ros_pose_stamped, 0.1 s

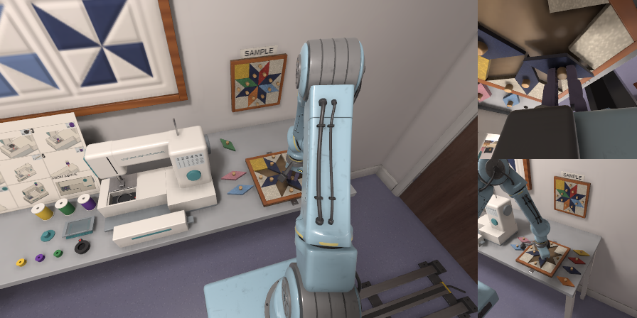R 462 -164 49, 0 0 -100, -64 -77 0, 13. Camera 16 163 717, 65 -18 -74, -27 -96 0
pose: {position: {x: 0.4617, y: -0.1644, z: 0.0490}, orientation: {x: -0.939, y: 0.343, z: 0.002, w: 0.002}}
gripper: {position: 0.0127}

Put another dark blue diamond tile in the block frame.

pose: {position: {x: 0.4619, y: -0.1639, z: 0.0462}, orientation: {x: -0.940, y: 0.341, z: 0.001, w: 0.001}}
gripper: {position: 0.0098}
